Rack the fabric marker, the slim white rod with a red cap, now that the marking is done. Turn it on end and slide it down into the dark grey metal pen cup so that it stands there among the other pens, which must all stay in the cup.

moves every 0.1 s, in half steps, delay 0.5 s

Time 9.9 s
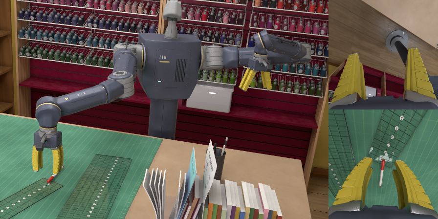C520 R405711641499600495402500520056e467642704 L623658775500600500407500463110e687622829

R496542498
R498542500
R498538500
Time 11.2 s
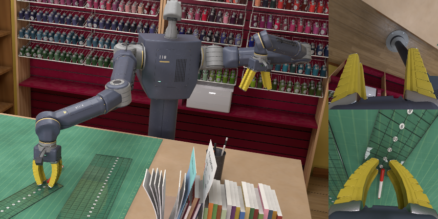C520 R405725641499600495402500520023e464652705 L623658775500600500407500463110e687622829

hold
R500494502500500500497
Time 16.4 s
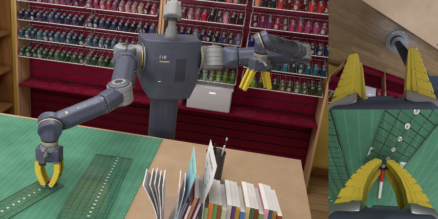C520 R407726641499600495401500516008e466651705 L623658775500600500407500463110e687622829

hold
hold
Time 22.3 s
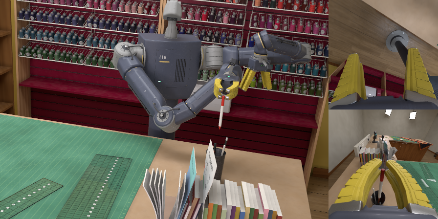C520 R569635678475508403403500525008e519688732 L623658775500600500407500463110e687622829

R528510468491528517500
R529520464491530519500
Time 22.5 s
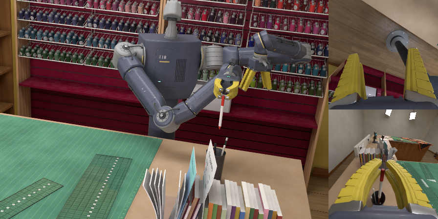C520 R569635678475508403403500525008e519688732 L623658775500600500407500463110e687622829

R527530464493530519500
R520546472495524516500e527474508
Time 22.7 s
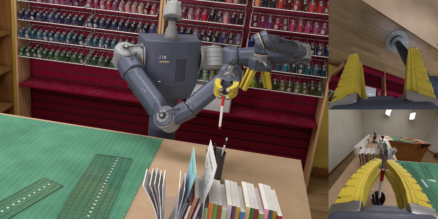C520 R569635678474507404403499526008e519687732 L623658775500600500407500463110e687622829

R511556483495516512500e510488503
R499564492e494512500
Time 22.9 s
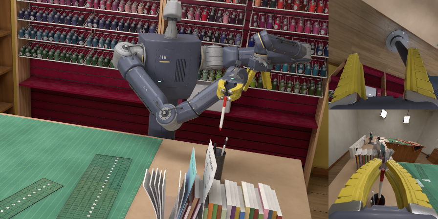C520 R572635675466503406406495534008e522684733 L623658775500600500407500463110e687622829

R494566500e486530503
R492568505e484538507
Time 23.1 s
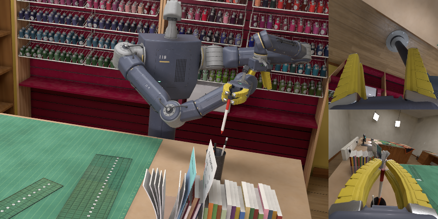C520 R575637671455498411411490545008e527680734 L623658775500600500407500463110e687622829

R492568507e487538509
R492568507
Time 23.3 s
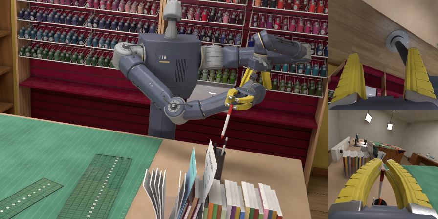C520 R577641668447493416417486554008e530677736 L623658775500600500407500463110e687622829

R492566505
R490566505
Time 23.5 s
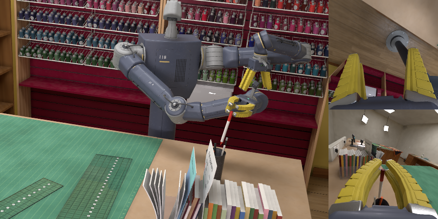C520 R577648667444490418419484557008e530678736 L623658775500600500407500463110e687622829

R490564505500502500500
R492558505
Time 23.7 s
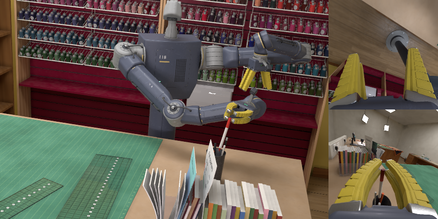C520 R577655667444490418419485557008e528682736 L623658775500600500407500463110e687622829

R494550504e492518505
R494540504
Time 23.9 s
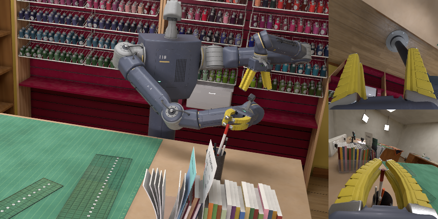C520 R576662668445490417419485556008e527686737 L623658775500600500407500463110e687622829

R496532502
R498524502
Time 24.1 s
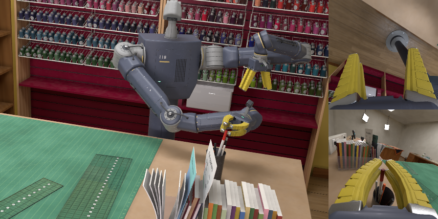C520 R575669668445490417419485556008e525690738 L623658775500600500407500463110e687622829

R498516502
R498508500
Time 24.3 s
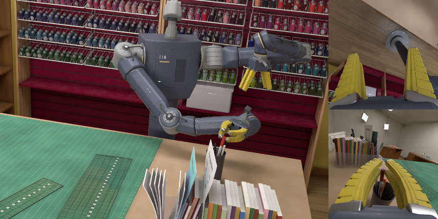C520 R574677669444490418419485557008e524693740 L623658775500600500407500463110e687622829

R500502500
hold
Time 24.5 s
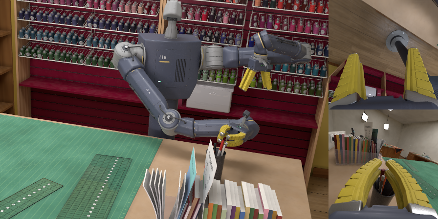C520 R573680669444490418419485557008e523694740 L623658775500600500407500463110e687622829

hold
R500500500500500500510
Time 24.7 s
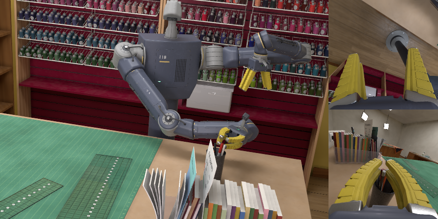C520 R573683670444490418419485557008e523695741 L623658775500600500407500463110e687622829

hold
hold
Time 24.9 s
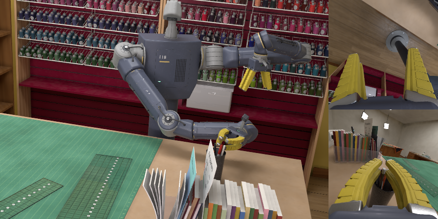C520 R573684670444490418419485557008e523696741 L623658775500600500407500463110e687622829

hold
hold
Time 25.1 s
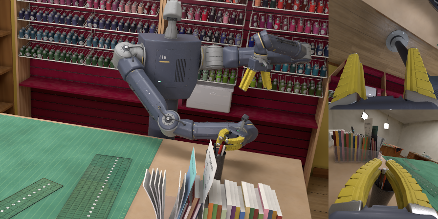C520 R573684670444490418419485557008e523696741 L623658775500600500407500463110e687622829

hold
R502490500
R504472498
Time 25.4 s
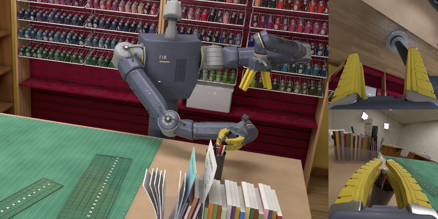C520 R573684670444490418419485557012e523696741 L623658775500600500407500463110e687622829

R508450495
R508432493
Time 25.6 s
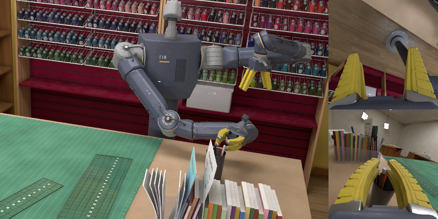C520 R573684670444490418419484557020e523696741 L623658775500600500407500463110e687622829

R510416493500500500540e513458483
R511400491500500500540
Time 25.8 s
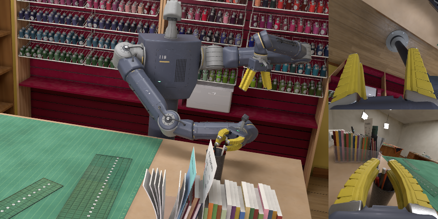C520 R573684670444490418419484557020e523696741 L623658775500600500407500463110e687622829

R513400491500500500540
R512418493500500500540
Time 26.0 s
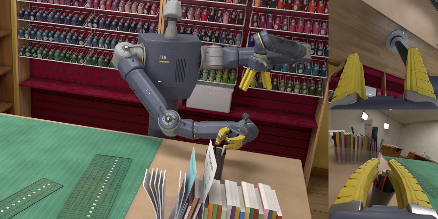C520 R573681670444490418419484557020e524695741 L623658775500600500407500463110e687622829

R508444495500500500540
R502474498500500500540
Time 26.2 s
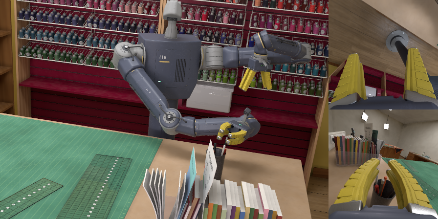C520 R574672669444490418419484557020e526690739 L623658775500600500407500463110e687622829

R502494500498498502540
R500500500498498502540
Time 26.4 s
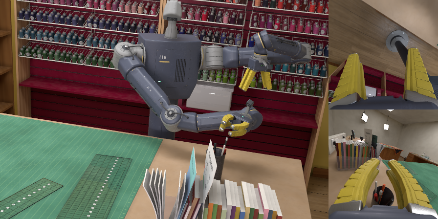C520 R575664668444490418419484557020e527687738 L623658775500600500407500463110e687622829

R500500500500500500537
hold
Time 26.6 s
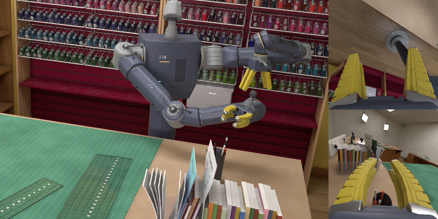C520 R577655667444491418419484557041e529682737 L623658775500600500407500463110e687622829

hold
hold
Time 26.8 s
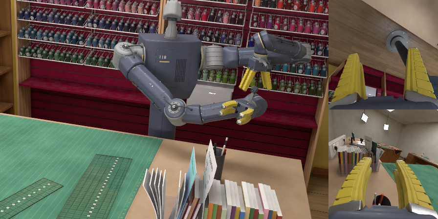C520 R577651667444491418419484557062e530680737 L623658775500600500407500463110e687622829

hold
hold
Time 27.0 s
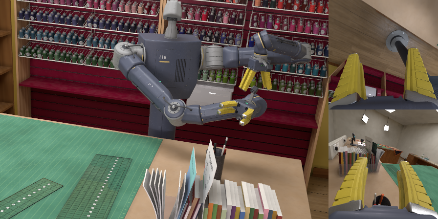C520 R577652667444490418419484557085e529680736 L623658775500600500407500463110e687622829

hold
hold
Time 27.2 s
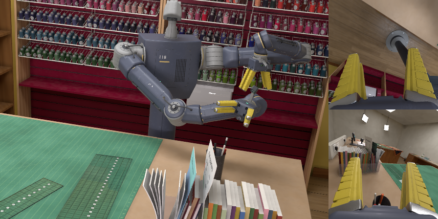C520 R577651667444490418419484557109e530680736 L623658775500600500407500463110e687622829

hold
hold
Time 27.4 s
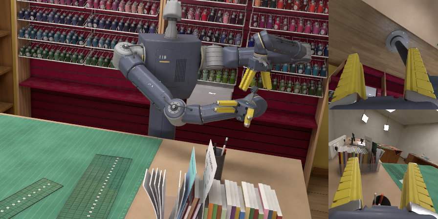C520 R577651667444490418419484557110e530680736 L623658775500600500407500463110e687622829

hold
hold
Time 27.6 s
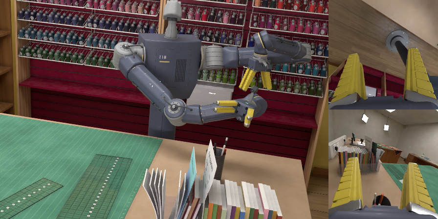C520 R577651667444490418419484557110e530680736 L623658775500600500407500463110e687622829

hold
hold
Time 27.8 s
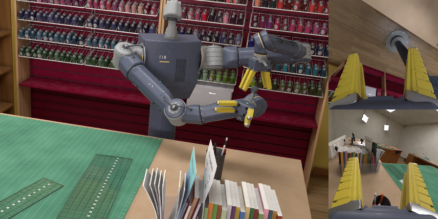C520 R577651667444490418419484557110e530680736 L623658775500600500407500463110e687622829

hold
hold
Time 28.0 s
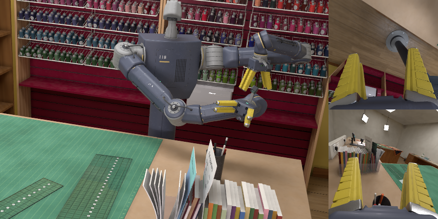C520 R577651667444490418419484557110e530680736 L623658775500600500407500463110e687622829

done
